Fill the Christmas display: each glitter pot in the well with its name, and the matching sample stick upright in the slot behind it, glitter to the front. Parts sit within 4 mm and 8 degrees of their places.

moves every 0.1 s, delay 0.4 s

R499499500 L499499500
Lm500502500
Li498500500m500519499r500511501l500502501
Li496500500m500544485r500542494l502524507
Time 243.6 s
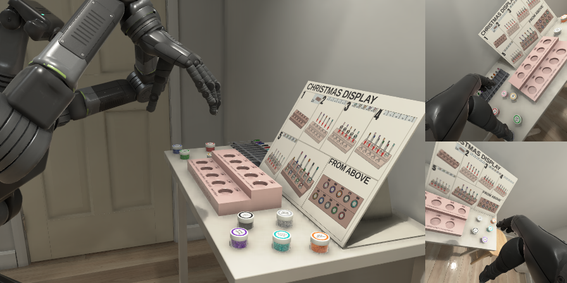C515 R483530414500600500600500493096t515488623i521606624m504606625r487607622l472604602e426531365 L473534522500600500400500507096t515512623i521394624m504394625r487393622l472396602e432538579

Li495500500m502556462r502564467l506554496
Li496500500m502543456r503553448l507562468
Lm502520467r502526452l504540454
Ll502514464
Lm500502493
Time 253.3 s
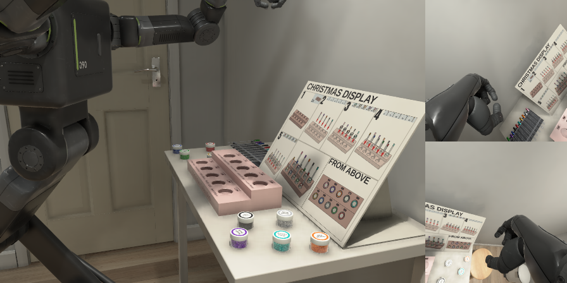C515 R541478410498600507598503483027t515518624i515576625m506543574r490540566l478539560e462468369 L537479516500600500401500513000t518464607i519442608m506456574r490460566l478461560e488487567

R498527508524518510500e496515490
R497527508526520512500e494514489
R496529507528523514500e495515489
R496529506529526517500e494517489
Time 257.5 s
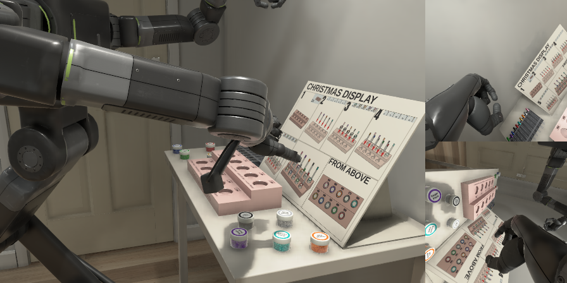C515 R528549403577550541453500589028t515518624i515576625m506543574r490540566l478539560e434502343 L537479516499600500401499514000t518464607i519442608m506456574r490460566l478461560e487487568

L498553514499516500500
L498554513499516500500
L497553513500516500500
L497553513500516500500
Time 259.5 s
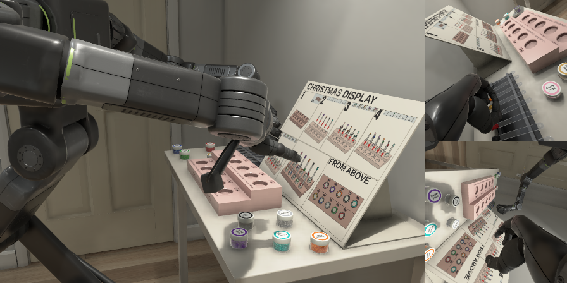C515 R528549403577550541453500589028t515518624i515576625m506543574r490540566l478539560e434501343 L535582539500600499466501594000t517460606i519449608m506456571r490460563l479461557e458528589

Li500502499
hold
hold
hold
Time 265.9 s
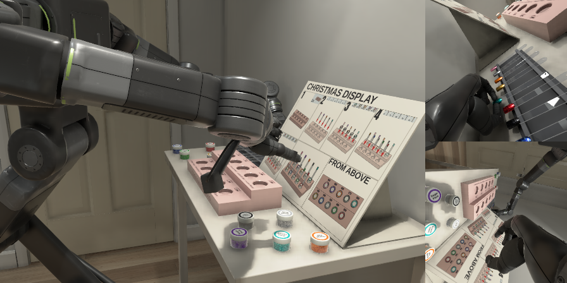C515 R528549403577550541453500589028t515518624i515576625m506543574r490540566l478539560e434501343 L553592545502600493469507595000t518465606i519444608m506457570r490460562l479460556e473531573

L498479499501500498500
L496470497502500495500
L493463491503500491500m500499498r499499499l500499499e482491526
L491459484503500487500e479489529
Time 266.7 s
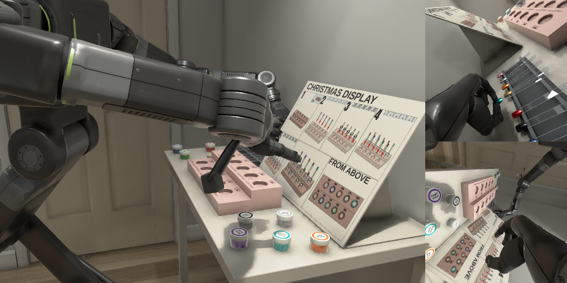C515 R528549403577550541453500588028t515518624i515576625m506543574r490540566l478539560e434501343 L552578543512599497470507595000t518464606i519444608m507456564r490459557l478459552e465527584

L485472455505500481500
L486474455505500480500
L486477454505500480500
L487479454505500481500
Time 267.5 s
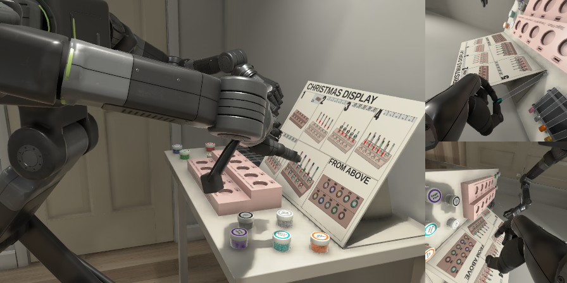C515 R528549403577550541453500589028t515518624i515576625m506543574r490540566l478539560e434501343 L543553511561579511473507596000t518464606i519444608m507455563r490458556l478459551e461529587

L490486451505499480500
L490487450506499480500
L491489451506499480500
L492491451506500481500
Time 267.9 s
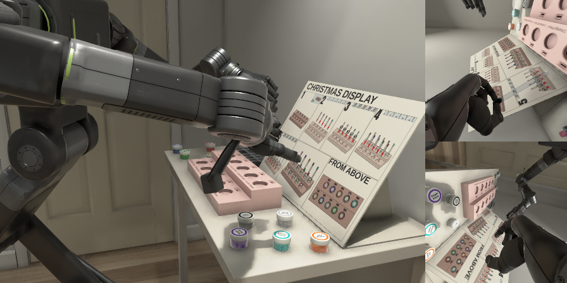C515 R528549403577550541453500589028t515518624i515576625m506543574r490540566l478539560e434501343 L539545491579559516475507597000t518464606i519444608m507455563r490458556l478459551e466541572

L492494451505500481500
L493498453505500481500
L494505460505500483500
L496511468504500485500
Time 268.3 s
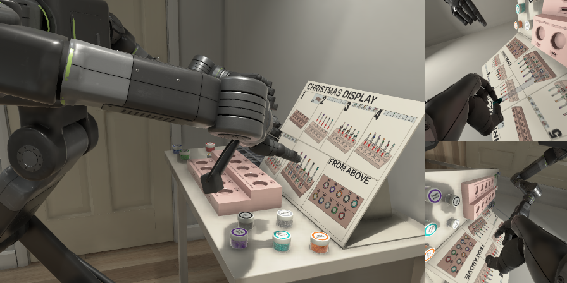C515 R528549403577550541453500589028t515518624i515576625m506543574r490540566l478539560e434501343 L536540470592533521475506597000t518464606i519444608m507455563r490458556l478459551e469550552

L497518480502500489500e493508484
L498521490501500494500
L499518497
L500512500
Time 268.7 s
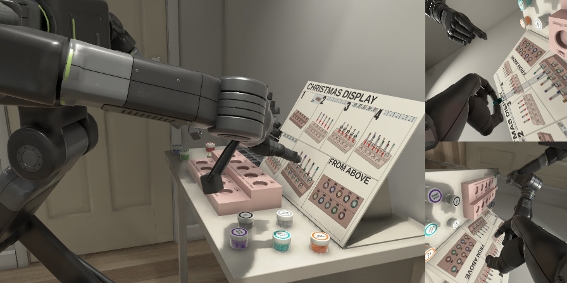C515 R528549403577550541454500589028t515518624i515576625m506543574r490540566l478539560e434501343 L534540451597508523477505597000t518464606i519444608m507455563r490458556l478459551e467556536

L500506501
hold
hold
hold
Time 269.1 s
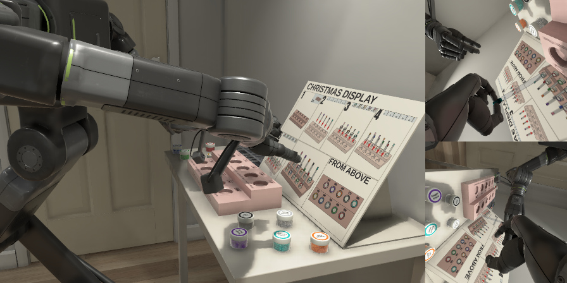C515 R528549403577550541453500589028t515518624i515576625m506543574r490540566l478539560e434501343 L534547447597500523477505597000t518464606i519444608m507455563r490458556l478459551e465558534

hold
L499498502500500499500
hold
L499499502
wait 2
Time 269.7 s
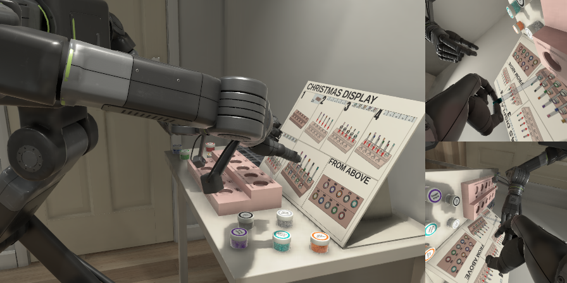C515 R528549403577550541453500589028t515518624i515576625m506543574r490540566l478539560e434501343 L534548447597500523477505597000t518464606i519444608m507455563r490458556l478459551e464559534

hold
L500499502
L501501503
L501503503
L500504502
L499504501
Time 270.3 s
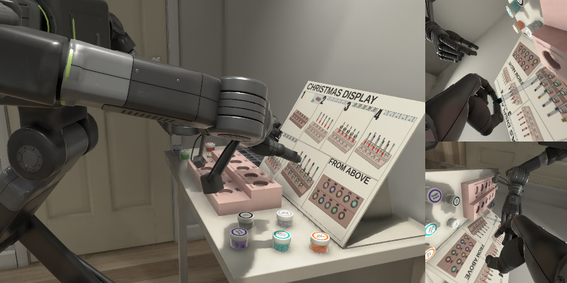C515 R528549403577550541453500589028t515518624i515576625m506543574r490540566l478539560e434501343 L534548447597499523477505597000t518464606i519444608m507455563r490458556l478459551e464559535

L498505501
L498505501
L498505501500500499500
L498505501
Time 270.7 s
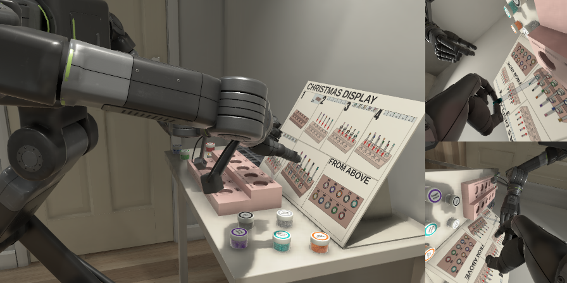C515 R528549403577550541453500589028t515518624i515576625m506543574r490540566l478539560e434501343 L535550448597499523477505597000t518464606i519444608m507455563r490458556l478459551e463559535

L498505501501500499500
L498504502
L498504502
L498504501
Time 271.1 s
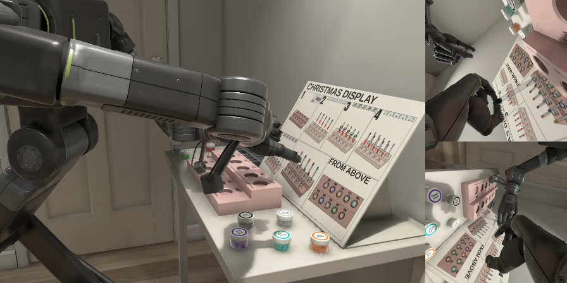C515 R528549403577550541453500589028t515518624i515576625m506543574r490540566l478539560e434501343 L534553448597498523477505597000t518464606i519444608m507455563r490458556l478459551e462560535

L498504501
L499504501500500499500
L500504501
L500503501
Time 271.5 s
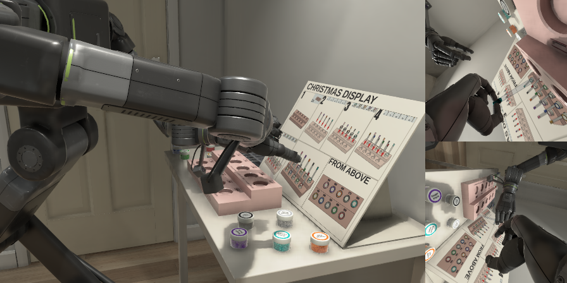C515 R528549403577550541453500589028t515518624i515576625m506543574r490540566l478539560e434501343 L534555448597498523477505597000t518464606i519444608m507455563r490458556l478459551e461560536

hold
L499498501
hold
hold
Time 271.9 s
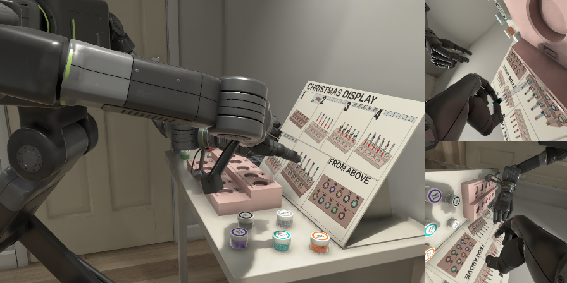C515 R528549403577550541453500589028t515518624i515576625m506543574r490540566l478539560e434501343 L534556448597497523477505597000t518464606i519444608m507455563r490458556l478459551e461561536

hold
hold
hold
Lt501497499i501503499
Lt499500500i500501500
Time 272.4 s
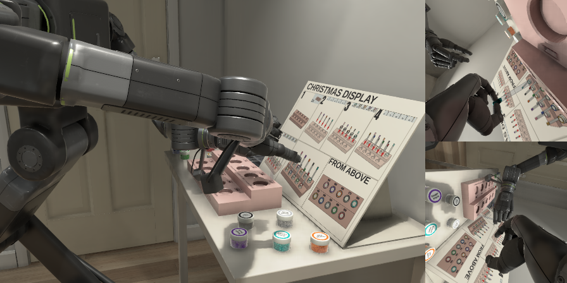C515 R528549403577550541453500589028t515518624i515576625m506543574r490540566l478539560e434501343 L534556448597497523477505597000t518464606i519444608m507455563r490458556l478459551e461561536

Lt500501500i500499500
Lt500502499i500498499
Lt501502500i500498499
Lt500503500i499497500
Lt500507502i499492500m500501504r500501504l500501503
Lt500505501m500502507
Lt500503500m500501508r500503505l501502506
Lm500500507r500501505
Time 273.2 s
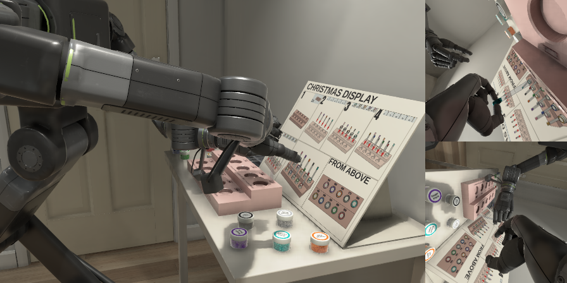C515 R528549403577550541453500589028t515518624i515576625m506543574r490540566l478539560e434501343 L534556448597497523477505597003t518467606i519442608m507455563r490458556l478459551e461561536

L497499501m500500505r500500504l500500503
L493498500r500499503l500500502
L488496499500500501500t500495500i501505500r500500503l500500503
L482493499499500502500r500500502l501501502
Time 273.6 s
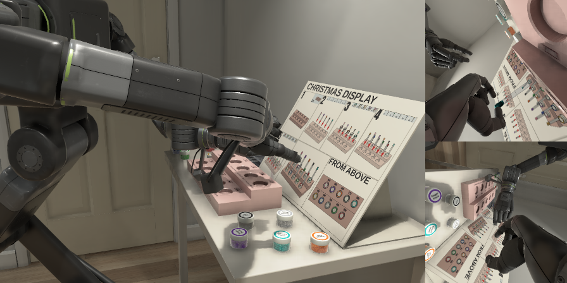C515 R528549403577550541453500589028t515518624i515576625m506543574r490540566l478539560e434501343 L534556448597497523477505597012t518472607i518434608m507457570r490460561l478460555e461561536

L482490505499500505500i500505500
L485488515498500508500t500498500i500504500
L491490528497500512500
L496495538496500515500t500499500
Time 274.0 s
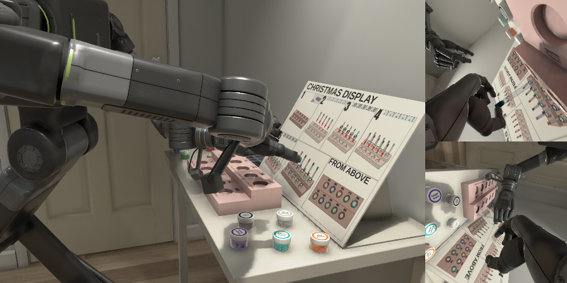C515 R528549403577550541453500589028t515518624i515576625m506543574r490540566l478539560e434501343 L531556447597497523477505597011t518471606i518435608m507457574r490460565l478461558e460561535

L500499545496500517500t500501500e502489539
L502503549496500519500t500500499i500503499m500500499r500500498l500500499e503484544
L504505549496500519500t500499500i500501500m500500501r500500501l500499500e502481545
L505507549495499519500t500499499i500501499m499500500r499500500e499478546
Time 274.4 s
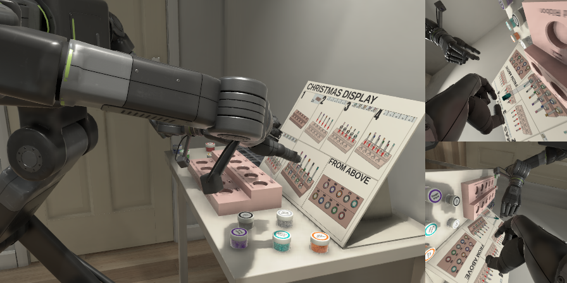C515 R528549403577549541453500588028t515518624i515576625m506543574r490540566l478539560e434501343 L525552455597512523477505597003t518467607i518441608m507457574r490460566l479461559e458561544

L505508549495499519500t500498500i500499500m500500501r500500501l500500501e498474546
L505508550496500520500e496470547
L505509550496500520500e495466546
L506509550495500520500
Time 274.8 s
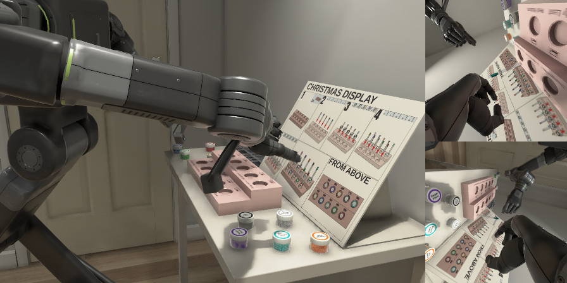C515 R528549403577550541453500588028t515518624i515576625m506543574r490540566l478539560e434501343 L526555472591535521476504597002t518467606i518443608m507457573r490460565l479461559e458556558

L506511550495500520500
L505511548496500519500
L505511549496500519500t500496500i501504500
L506511549495500520500
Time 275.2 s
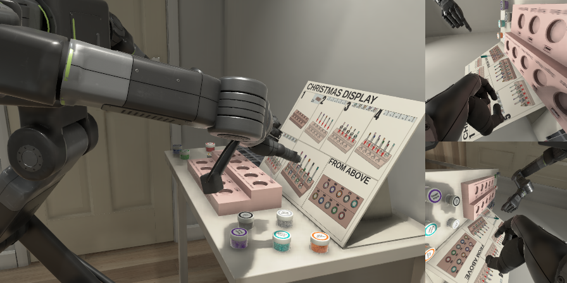C515 R528549403577550541453500589028t515518624i515576625m506543574r490540566l478539560e434501343 L527559492578560518475503597001t518465606i518442607m507457574r490460566l479461560e457544578

L506511549495500520500i500505500
L506512548495500520500t500498500i500504500
L506514547495500520500t500497500i500504500
L506516547496500520500
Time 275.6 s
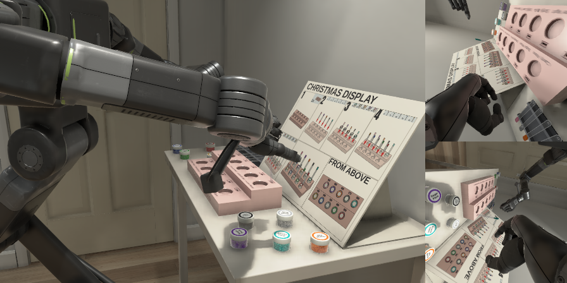C515 R528549403577550541453500589028t515518624i515576625m506543574r490540566l478539560e434501343 L529566515556582513474502596000t518463606i519443608m507457574r490460566l479461560e451524596

L506517545496500519500t500496500
L505521541495500519500t500499499i501503499m500500499r500500499l500500499
L504523533496500517500t500498498i501503498m500500497r500500497l501500497
L503525523497500514500t500498498
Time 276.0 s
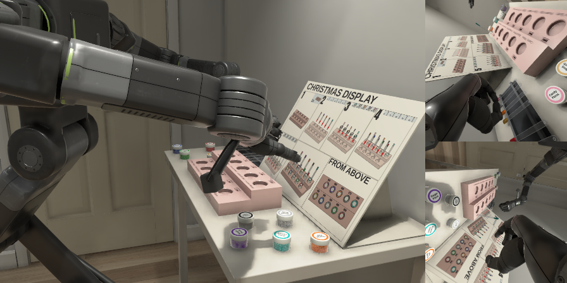C515 R528549403577550541453500589028t515518624i515576625m506543574r490540566l478539560e434501343 L531571532534594508473501596000t518461606i519447608m507457574r490460566l479461560e449517599

L501522514498500509500i500503498m500500497r500500497
L500517506499500505500m500500497r500499498l500499498
L499509502r500499498
L499503500
